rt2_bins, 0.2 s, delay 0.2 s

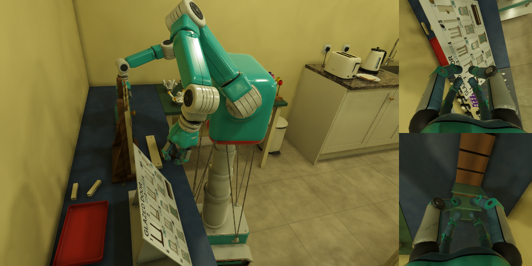R 575 -358 929, 5 0 -100, 92 -39 5, 26, tips 0 -20 123, 20 0 123, 0 20 123, -20 0 123. L 274 441 1140, 30 -15 -94, -81 -56 -16, 19, tips 0 16 123, 17 0 123, 0 -16 123, -17 0 123. Base. Camera 279 992 1585, -11 -83 -55, -99 9 7

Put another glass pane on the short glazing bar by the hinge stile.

0 130 127 122 130 132 119 202 128 128 128 128 128 128 128 128 128 128 128 128 128 128 128 128 128 128 216 128 128 128 128 128 128 128 128 128 128 128 128 128 128 128
